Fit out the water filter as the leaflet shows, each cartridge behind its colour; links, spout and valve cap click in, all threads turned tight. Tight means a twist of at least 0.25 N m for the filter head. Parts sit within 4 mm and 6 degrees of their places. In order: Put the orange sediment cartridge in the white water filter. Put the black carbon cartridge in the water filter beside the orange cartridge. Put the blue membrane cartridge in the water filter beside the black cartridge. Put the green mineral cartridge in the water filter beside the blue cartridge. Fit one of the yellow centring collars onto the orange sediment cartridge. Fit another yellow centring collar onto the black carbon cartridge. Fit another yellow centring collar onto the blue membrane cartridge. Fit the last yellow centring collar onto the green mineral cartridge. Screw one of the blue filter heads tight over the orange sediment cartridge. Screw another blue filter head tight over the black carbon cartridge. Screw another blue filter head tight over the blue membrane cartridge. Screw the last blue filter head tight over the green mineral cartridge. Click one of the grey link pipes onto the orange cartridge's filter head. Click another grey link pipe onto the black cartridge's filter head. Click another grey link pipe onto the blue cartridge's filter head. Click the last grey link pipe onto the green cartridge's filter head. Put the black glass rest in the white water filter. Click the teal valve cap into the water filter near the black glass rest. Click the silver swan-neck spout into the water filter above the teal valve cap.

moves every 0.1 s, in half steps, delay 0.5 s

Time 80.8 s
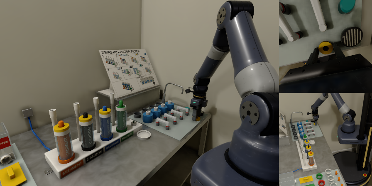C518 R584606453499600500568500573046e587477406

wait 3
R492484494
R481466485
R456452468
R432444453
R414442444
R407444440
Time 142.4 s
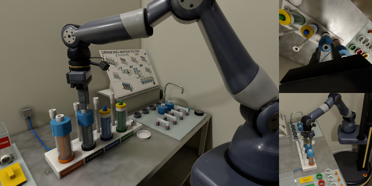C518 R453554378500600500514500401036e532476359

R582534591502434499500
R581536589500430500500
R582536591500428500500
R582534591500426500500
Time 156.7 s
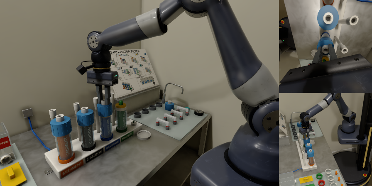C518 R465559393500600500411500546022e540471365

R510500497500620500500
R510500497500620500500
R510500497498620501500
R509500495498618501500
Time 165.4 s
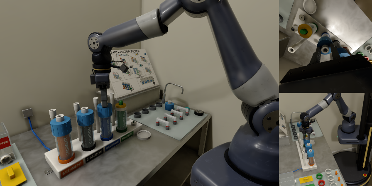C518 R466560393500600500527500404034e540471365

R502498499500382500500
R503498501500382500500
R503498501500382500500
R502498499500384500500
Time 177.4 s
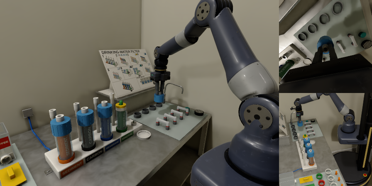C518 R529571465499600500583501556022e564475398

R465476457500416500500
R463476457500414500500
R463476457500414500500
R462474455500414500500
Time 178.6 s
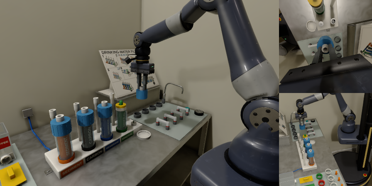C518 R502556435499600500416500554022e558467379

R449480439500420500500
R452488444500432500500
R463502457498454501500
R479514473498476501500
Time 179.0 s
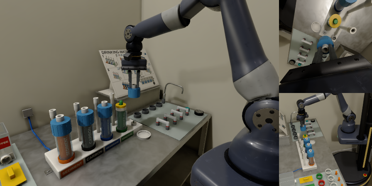C518 R493550424499600500400499491022e556465374

R492510488500490500500
hold
hold
hold
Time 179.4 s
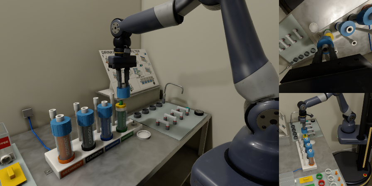C518 R481547411499600500420500440022e552466369

hold
hold
R505500503
hold
hold
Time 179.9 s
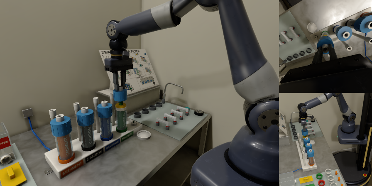C518 R479549409500600500425500434022e550466369

hold
R502512499
R502524499
R503532501
R503532501
R502528499501498502500
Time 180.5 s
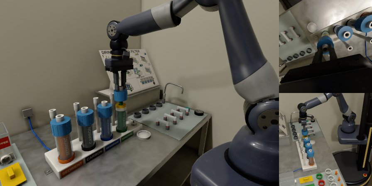C518 R479549409500600500425500434022e550466369

R504520499501504502500
R502510499500528500500
R502502499500556500500
R502502499500584500500
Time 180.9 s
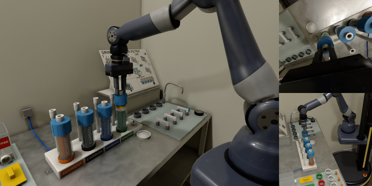C518 R479555409500600500425500434022e549467369

R502502499498602501500
R502502499498610501500
R502502499500612500500
R502502499501614502500
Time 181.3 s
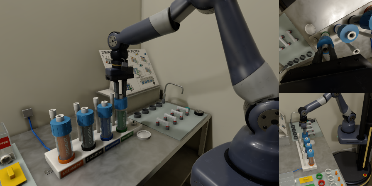C518 R480559409499600500412499452022e548468370

R500502500499614503500
R500502500501612502500
R500502500501614502500
R500502500501614502500
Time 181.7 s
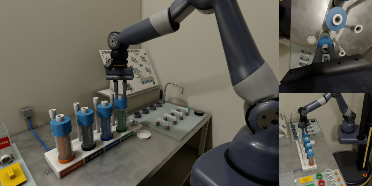C518 R480559409500600500402500518022e548468370

R500502500501612502500
R500502500501612502500
R500502500501614502500
R499502503501614502500
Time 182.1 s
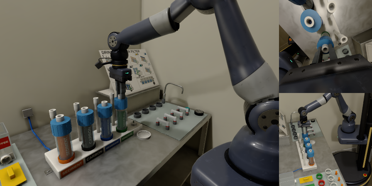C518 R480559409500600500450500587022e548468370

R499502503501614502500
R501502502503614501500
R501502502503612501500
R501502502503612501500
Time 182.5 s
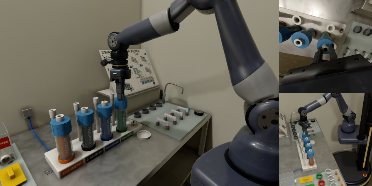C518 R480559409500600499532501595022e548468370

R501502502503612501500
R501502502503614501500
R501502502502614499500
R501502504500614500500
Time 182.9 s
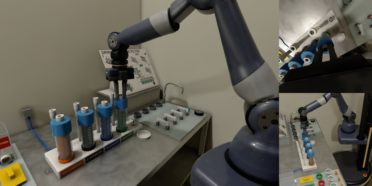C518 R480559409500600499592501538022e548468370

R503502501502614499500
R503502501502612499500
R503502501500612500500
R503502501500594500500
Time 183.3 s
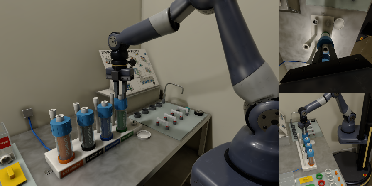C518 R480559409499600499590500456022e548468370

R503500501500570500500
R503500501500542500500
hold
hold
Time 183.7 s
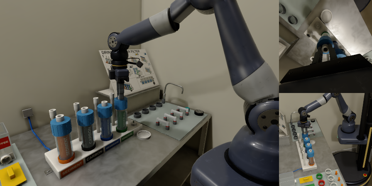C518 R479559409499600499515500401022e548468370

hold
R503500501500472500511
R503500501500442500500
R502500499500412500500
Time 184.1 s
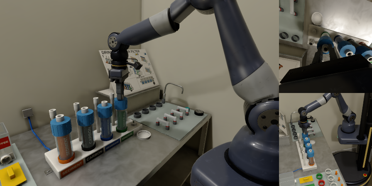C518 R479559409499600500482499402022e548468370

R502500499500392500500
R502498499500384500500
R502498499500384500500
R502498499500382500500
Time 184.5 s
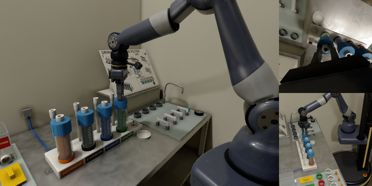C518 R480559409499600499497499400033e548468370

R502498499500382500500
R504498501500382500500
R504498501500382500500
R502498499500380500500
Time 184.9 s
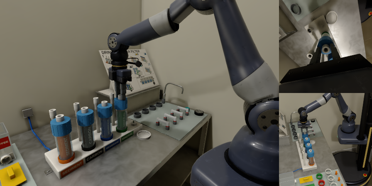C518 R479559409499600499569500428033e547468370

R502500499500382500500
R502500499500384500500
R502498499500382500500
R502498499500380500500
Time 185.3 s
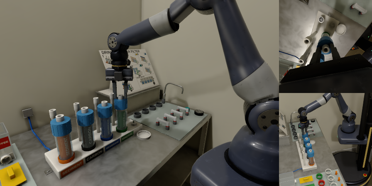C518 R480559409500600500600500509033e548468370

R503498501500382500500
R503498501500382500500
R502498499500382500500
R504500499500382500500
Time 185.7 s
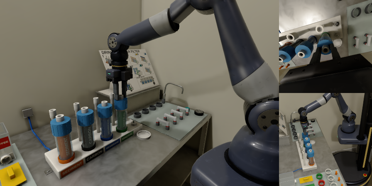C518 R479560409499600500555500584033e548468370

R504500499500382500500
R502498499500382500500
R502498499500386500500
R503498501500404500500
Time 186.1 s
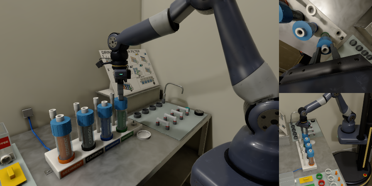C518 R479559409499600500469500595033e548468370

R503498501500432500467
R502498499501488502500
R502500499501544502500
R502500499500586500500
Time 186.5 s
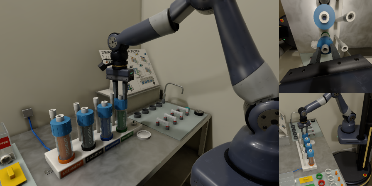C518 R479559409499600499406500535033e548468370

R502500499500608500500
R500500500500618500500
R500500500500618500500
R500500500501616502500
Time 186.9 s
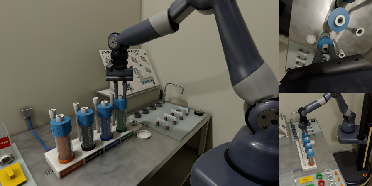C518 R480559409499600500400499506022e548468370

R500500500501616502500
R498500501501620502500
R498500501501618502500
R498500501501618502500
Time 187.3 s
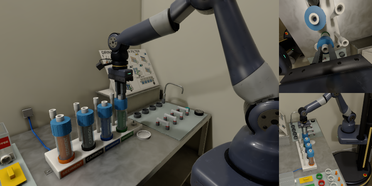C518 R480560409500600500436500577021e548468370

R499500503501618502500
R499500503501618502500
R499500503501618502500
R499500503501618502500
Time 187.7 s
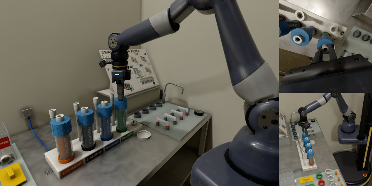C518 R480560409500600499520501598021e548468370

R501498502501618502500
R501498504501618502500
R501498504500620500500
R501498504500620500500
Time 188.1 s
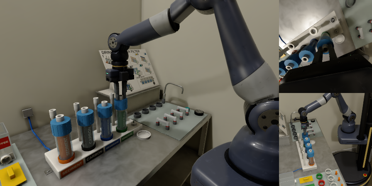C518 R480560409499600499589501546021e548468370

R501498504500618500500
R503498503500620500500
R503498501500614500500
R503498501500596500500
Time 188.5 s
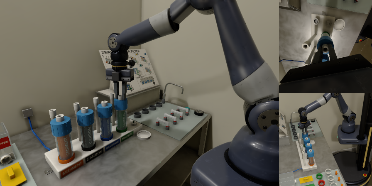C518 R480560409499600499591500460021e548468370

R503498501500572500500
R503498501500540500500
hold
hold
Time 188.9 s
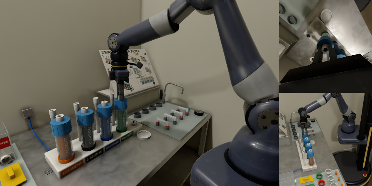C518 R479560409499600499525500403021e547468370

R503498501500472500512
R503498501500442500500
R504498501500414500500
R504500499500392500500
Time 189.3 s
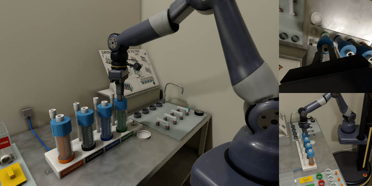C518 R479560409499600499481499402021e547468370

R502500499500384500500
R502498499500382500500
R502498499500382500500
R502498499500382500500
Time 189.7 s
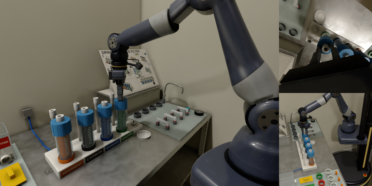C518 R479560409499600500511500401033e547468371

R502498499500382500500
R502498499500382500500
R504498499500382500500
R504500501500382500500
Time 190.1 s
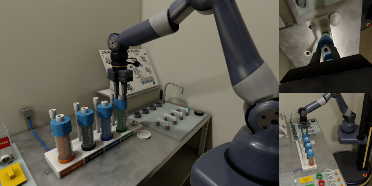C518 R480560409499600500583500445033e547468371

R503500501500382500500
R502498499500382500500
R502498499500384500500
R502498499500384500500
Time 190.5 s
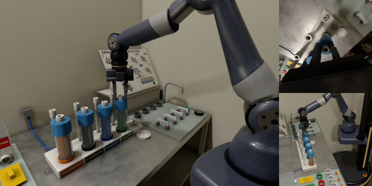C518 R479560409499600500595501531033e547468370

R502498499500382500500
R502498499500382500500
R502498499500382500500
R503500501500382500500
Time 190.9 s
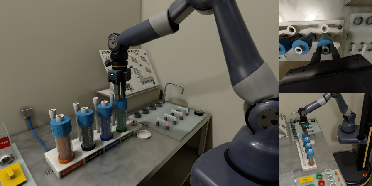C518 R480560409499600500525501597033e547468370

R503500501500380500500
R502498499500386500500
R504498499501404502500
R504498499501434502466
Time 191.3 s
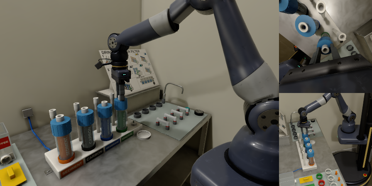C518 R479560409499600499450500586033e547468370

R503498501500490500500
R502498499500544500500
R502500499500584500500
R500500500500608500500
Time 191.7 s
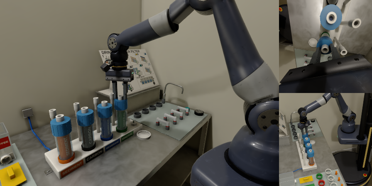C518 R479560409500600499401500517033e547468371

R500500500501616502500
R500500500500618500500
R500500500500620500500
R500500500501620502500
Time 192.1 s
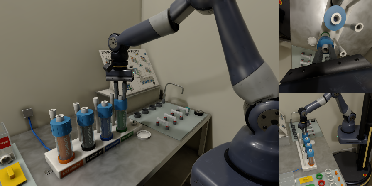C518 R480560409499600499405500532021e547468371

R500500500500618500500
R500500500500618500500
R501500502501618502500
R501500502501618502500
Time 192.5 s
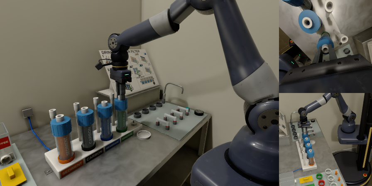C518 R480560409499600499455500589021e547468371

R501500502500618500500
R501500502501618502500
R501500502501618502500
R501498502500618500500
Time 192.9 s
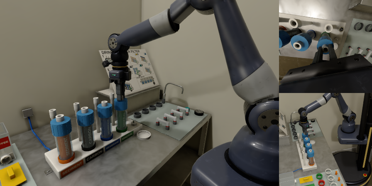C518 R480560409499600499551501586021e548468370

R501498502500618500500
R501498502501618502500
R501498502501618502500
R501498502500620500500
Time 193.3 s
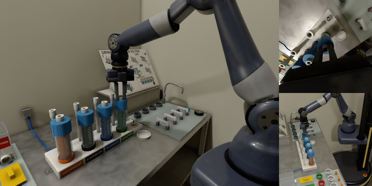C518 R480560409499600499597501525021e547468370

R503498501500620500500
R503498501500614500500
R503498501500596500500
R503498501500572500500
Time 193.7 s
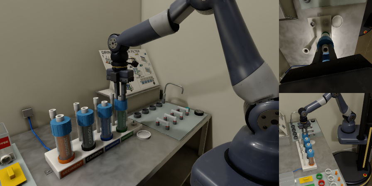C518 R480560409499600499580500440021e547468370

R503498501500540500500
hold
R503498501500502500500
hold
